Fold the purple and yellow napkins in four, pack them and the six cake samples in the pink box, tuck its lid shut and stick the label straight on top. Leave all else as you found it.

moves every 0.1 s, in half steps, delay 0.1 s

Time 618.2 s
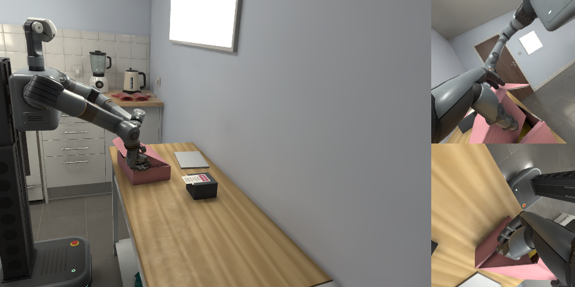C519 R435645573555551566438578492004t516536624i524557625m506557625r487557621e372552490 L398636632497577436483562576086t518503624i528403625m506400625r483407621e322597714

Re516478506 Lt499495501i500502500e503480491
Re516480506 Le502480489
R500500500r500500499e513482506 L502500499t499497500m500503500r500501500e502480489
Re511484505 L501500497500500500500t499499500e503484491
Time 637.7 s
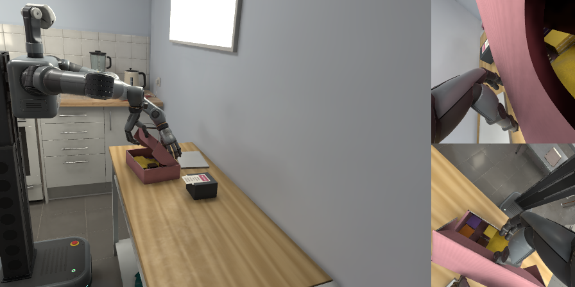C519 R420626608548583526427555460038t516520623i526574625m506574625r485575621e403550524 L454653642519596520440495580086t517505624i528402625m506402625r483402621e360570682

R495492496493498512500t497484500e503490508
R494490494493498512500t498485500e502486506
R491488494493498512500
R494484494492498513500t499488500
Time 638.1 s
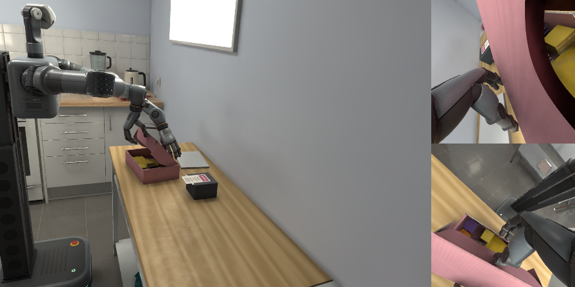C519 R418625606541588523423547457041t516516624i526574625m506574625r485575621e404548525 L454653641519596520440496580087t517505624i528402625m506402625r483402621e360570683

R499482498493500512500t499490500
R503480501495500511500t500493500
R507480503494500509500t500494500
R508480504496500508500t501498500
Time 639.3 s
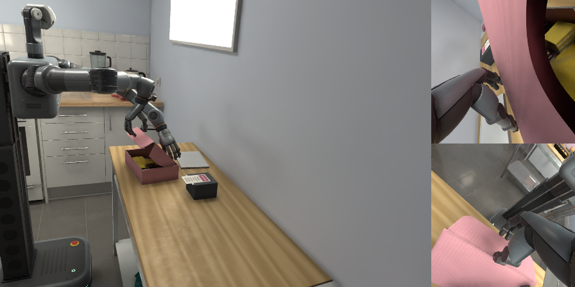C519 R418616606527595515417531454039t517519624i526574625m506574625r485575621e405546530 L454654640522595520440497580088t517505624i528400624m506402625r483402621e359570684

hold
R504504502500498500500 Li500502500
R511506505499498503500
R513506506498498504500
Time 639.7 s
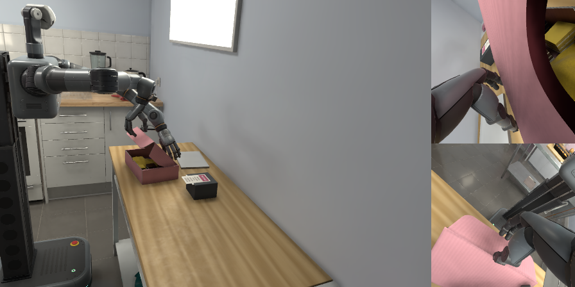C519 R419616606526595515417530453039t517519624i526574625m506574625r485575621e405546531 L454654640522595520440497580087t517505624i528402624m506402625r483402621e359570684

R514508507498498504500
R517512511498498504500 Li500501501
R517514508498498504500
R509520503
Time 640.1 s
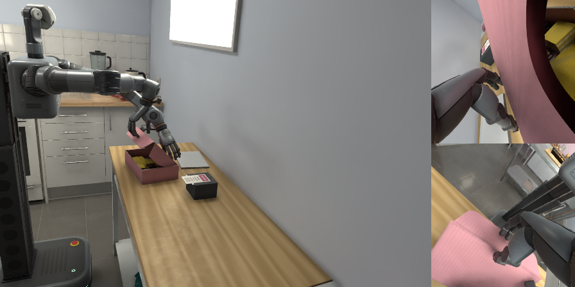C519 R422618608523596514417527451039t517519624i526574625m506574625r485575621e407548534 L454654640522595520440497580087t517505624i528401625m506402625r483402621e359570684

R502526499
R495528496503500493500
R491526494505500489500
R490524492508500487500 Li500501500
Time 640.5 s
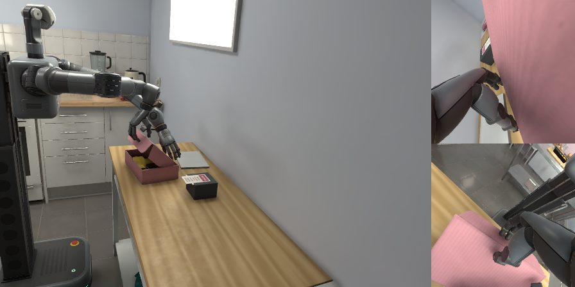C519 R422624608525596514418529451039t517519624i526574625m506575625r485575621e407550535 L454654640523595520440497580087t517505624i528402625m506402625r483402621e359570684

R487522492509500484500e493494476
R487520492509500484500e492492474
R488518493509500484500e492502474
R490518492509500484500e491508472
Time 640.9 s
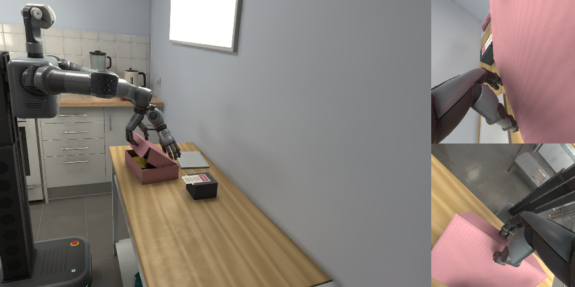C519 R420628606535591520422541453039t517519624i526574625m506575625r485575621e405550530 L454654640523595520440497580086t517505624i528402625m506402625r483402621e359570683

R491518494511500483500e491504475
R492518496511500483500
R493516497509500484500 Li500500499
R495516496509502484500
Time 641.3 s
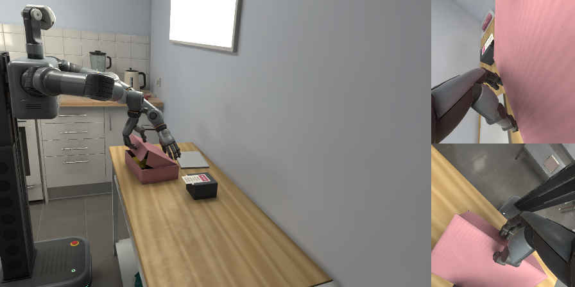C519 R418631605546585527427553457039t517519624i526574625m506574625r485575621e403551524 L454654640523595520440497580086t517505624i528403625m506402625r483402621e359571684

R496516498509502484500
R497516499509500484500
R497516499509500484500 Li500499500
R497514499509500484500 Li500498500
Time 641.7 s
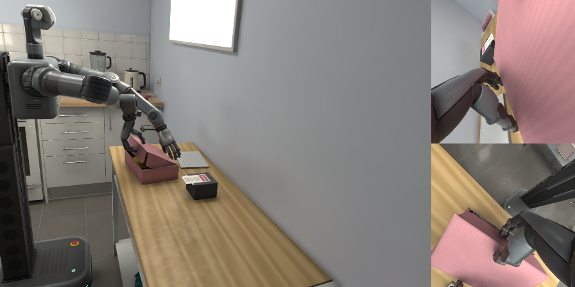C519 R417635605555577532434564461039t517519624i526574625m506574624r485575621e402553520 L454654640523595520440497580086t517505624i528403624m506402625r483402621e359570684

R500512500510500486500
R500512500508500487500m500501500
R500512500507500488500
R497512499505500489500 Li500499500
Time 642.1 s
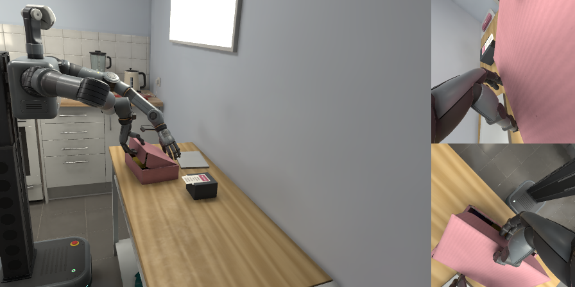C519 R417637605563569537441573465039t517519624i526574625m506575624r485575621e400555517 L454654640523595520440497580087t517505624i528402625m506402625r483402621e359570684

R500508500504500492500
R500506500504500495500t500501499
R500506500504500495500
Rm500499501
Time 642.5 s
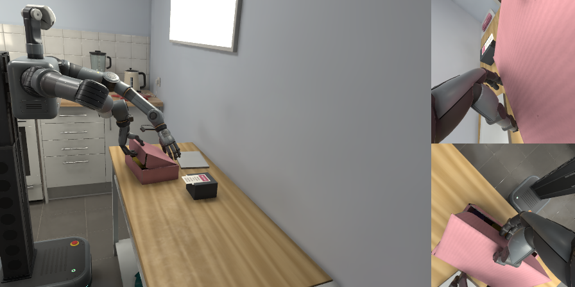C519 R417638605566564539445577468040t517518624i526574625m506575624r485575621e399557516 L454654640523595520440497580087t517505624i528402625m506402625r483402621e359570684

hold
Li500499500
hold
R500502500
R499504498
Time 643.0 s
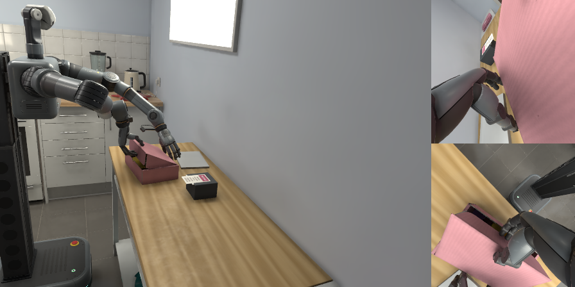C519 R417638605567563539445577468040t517518623i526574625m506575625r485575621e399557516 L454654640523595520440497580087t517505624i528402625m506402625r483402621e359570684

R498508497
R498510497501500497500t501502500
R497510495501498497500
R494512494
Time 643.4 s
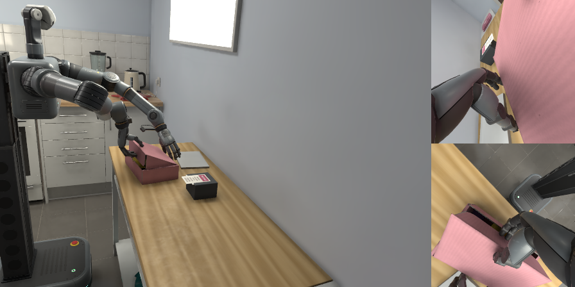C519 R416640605567562540446578468040t517518623i526574625m506575625r485575621e399558515 L454654640523595520440497580087t517505624i528401625m506402625r483402621e359570684

R497514495501500497500m500500499
R497516495502500496500t500503500
R495518496502500496500t500504500 Li500501500
R495518496t500503500
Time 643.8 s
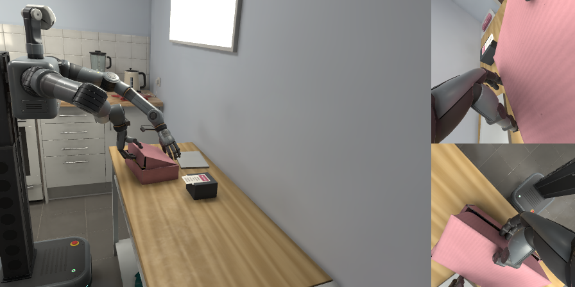C519 R415642604568561541448580469042t517516624i526574625m506575624r485575621e398560514 L454654640523595520440497580087t517505624i528401625m506402625r483402621e359570684

R496516498499500503500t501507500i500498500r501494500
R497514499497500507500t501511499i500496499m500499500
R497508499494500509500t501509499m500498500
R497504499493500512500i500497500m500496500 Li500499500
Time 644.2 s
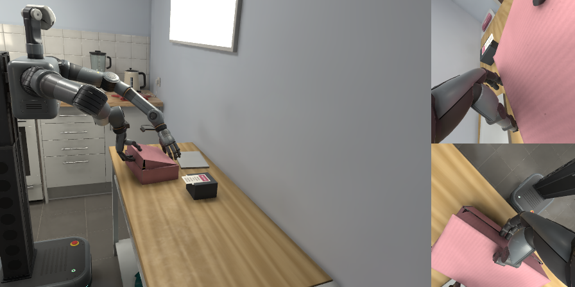C519 R414645603567563540446578468039t517519624i526572624m506575624r485570621e398561514 L454654640523595520440497580086t517505624i528403625m506402625r483402621e359570684

R496504498493500512500t501506499i500498500m500498500r500499500
R496506498494500509500t500499500i500504501m500501501r499506500
R496508498496500508500
R498512497
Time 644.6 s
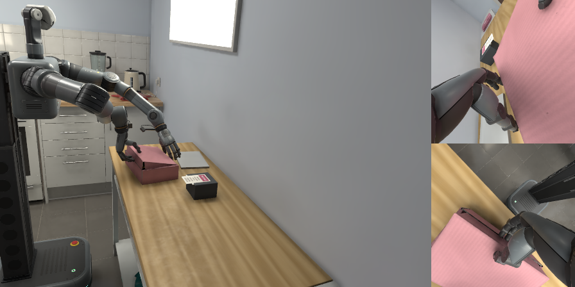C519 R413646603562569537441572464036t517519623i526570624m506573625r485571621e400560517 L454654640523595520440497580087t517505624i528402625m506402625r483402621e359570684

R495516496i501506501m500501500
R496518498i501508501
R499520498i501511501
R499520498i501514502
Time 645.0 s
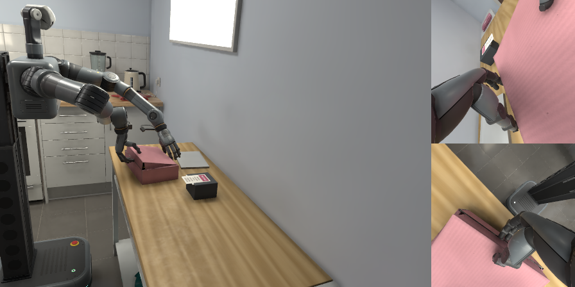C519 R413648602562570537440572464038t516515624i525565623m506574625r485575621e400561517 L454654640523595520440497580087t517505624i528402625m506402625r483402621e359570684

R499520498t500505500i502517503
Rt501507500i502520503
Rt501508500i502523504
Rt501509500i502526504
Rt501510500i503528504 Li500501500
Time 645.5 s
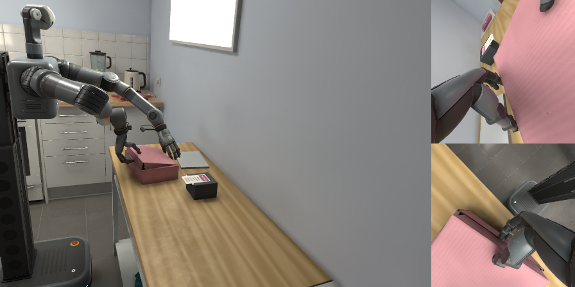C519 R413648602562569537441572464038t516514624i525563622m506575625r485575621e399562517 L453654640523595520440497580087t517505624i528402625m506402625r483402621e359570684

R500516500i503530503
R503512501501500502500t501510499i503532502
R503506501502500499500i503534501
R504500502502500496500t501508499i503535501
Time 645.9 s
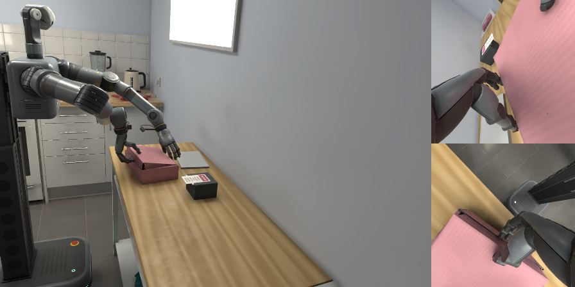C519 R413647602562569537441573464036t517518624i525565623m506575625r485575621e399561516 L453654640523595520440497580086t517505624i528402625m506402625r483402621e359570684

R506498501504500495500i503534500
R506496501506500491500t500501500i503532499
R506496501508502490500t499496500 Li500499500
R508494502506502491500t499494501
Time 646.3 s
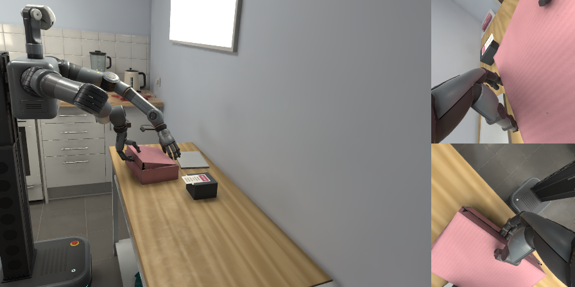C519 R414644604566564540445577466035t518525623i526578625m506575625r485575621e399561515 L453654640523595520440498580086t517505624i528402625m506402625r483402621e359570684

R512488504t499495500i502521498
R515480504499500503500i502516498
R517468508496500508500i499487501m500498500
R513468506493500512500t500499500i498478502e510466515 Li500501500
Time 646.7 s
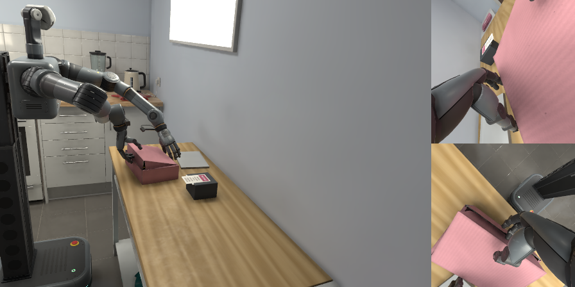C519 R415641604567562540447578468052t517520624i529600624m506576625r485575621e398559514 L454654640523595520440497580087t517505624i528401625m506402625r483402621e359570684

R511472505490500514500i498478500m500497499
R509478506490500514500i499487499
R509482506491500516500
R509480506489500517500
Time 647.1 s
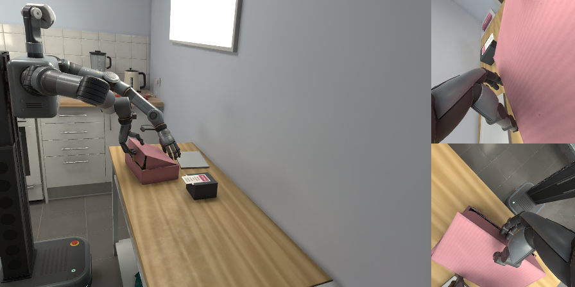C519 R417636605560572536439570463040t517519624i526577625m506574624r485575621e400553518 L454654640523595520440497580087t517505624i528402625m506402625r483402621e359570683

R509480506489502517500
R512480507489502517500m500499501
R513480508489500517500
R517476511489500517500
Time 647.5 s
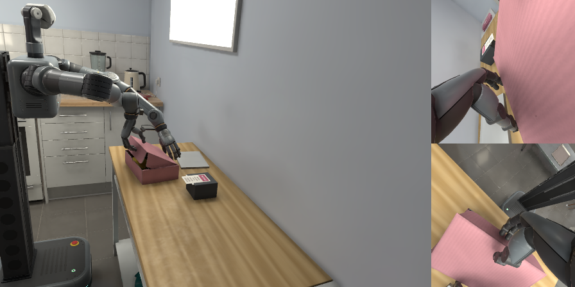C519 R418632605549582529430558458040t517519624i526575624m506574624r485575621e402550522 L454654640523595520440498580087t517505624i528402625m506402625r483402621e359570683

R521474513489500517500
R521472513489500517500
R518472512491500516500 Li500499500
R513474508490500514500
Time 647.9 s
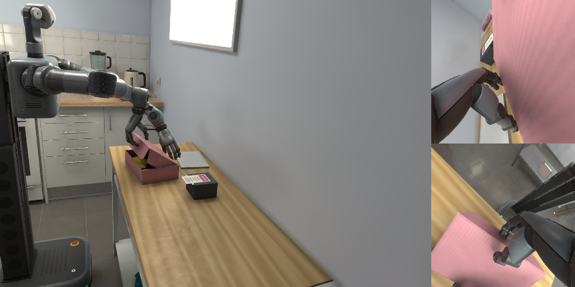C519 R421627607538590523423544454040t517519624i526575624m506575625r485575621e405549528 L454654640523595520440498580087t517505624i528402625m506402625r483402621e359570683

R504474502492500513500i500501500r500498500
R493476493t500504499i500498500m500498499r501494500
R483482485t501508499i500496500m500497499r500498500
R479486483t501509499i500495500
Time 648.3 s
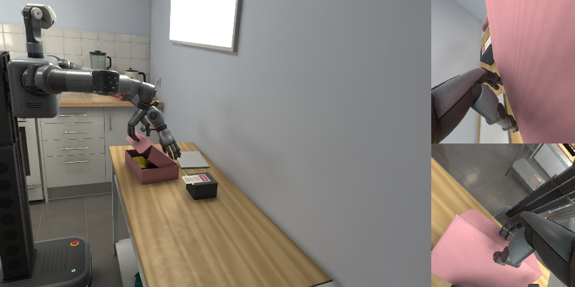C519 R421622607529594518420534451038t517519623i526575624m506573625r485573621e406547531 L454654641523595520440498580087t517505624i528401625m506402625r483402621e359570683

R480488484t500498500i500501500m500500501r500501500
R484492487t499496501i500500501m500500501 Li500501500
R485494488t499496501
R486494490i500499500m500499500
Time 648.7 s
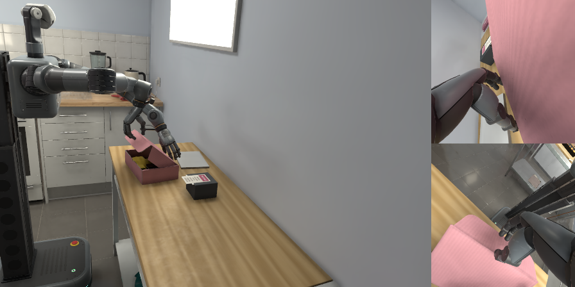C519 R417619604530594518420535452033t517523623i526573625m506572625r485572621e404545527 L454654640523595520440498580087t517505624i528402625m506402625r483402621e359570683

R492496491
R497498495
hold
hold
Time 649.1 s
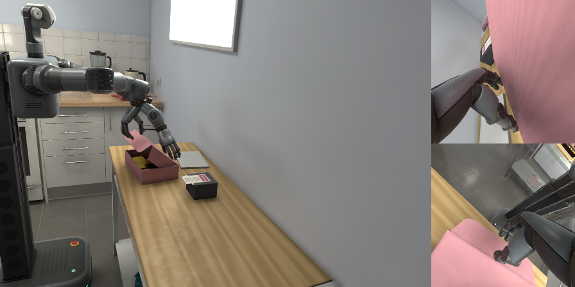C519 R415618602530594518420535452033t517522624i526572625m506571625r485572621e403545525 L454654640523595520440497580087t517505624i528402625m506402625r483402621e359570683

R493504497t500501500i500499500r500499500
R486508490502500499500i500498500m500499500r500498500e495496489
R481512486t500504499m500498499e494496487
R480512484501502497500t500502500i500498500r500498500e494498487
R477514484501502497500t500504500 Li500499500
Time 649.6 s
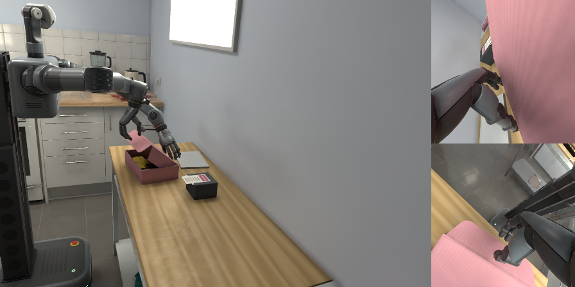C519 R413620601530594518420535452031t517523624i526570625m506571625r485571621e403544523 L454654640523595520440498580087t517505624i528402625m506402625r483402621e359570683

R476518482502500496500t500501500i500498500m500498500r500498500
R474522479t500502499m500499500
R474528479503500498500t501507498i500495499m500498500
R479534483502500496500t500500501i500499500m500501500
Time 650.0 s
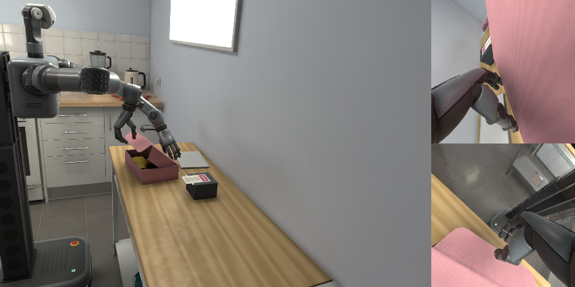C519 R408624597533593519420538453026t517526623i525568625m506569624r485569621e401545519 L454654640523595520440498580087t517505624i528401625m506402625r483402621e359570683

R483538485502500496500t500502500i500498500m500499500r500499500 Li500501500
R488542489502500496500t500497501i500501500
R493544493502500496500i500501500
R499544498502500496500
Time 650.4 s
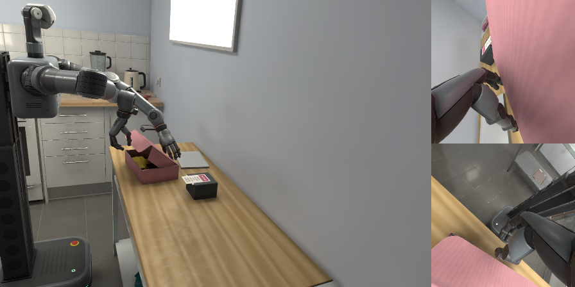C519 R404632594535591521422541453022t517528623i525566624m506568624r486568621e399548516 L454654640523595520440498580087t517505624i528402625m506402625r483402621e359570683

R506544501
R511544505502500496500
R517540511e508516516
R523534513502500496500
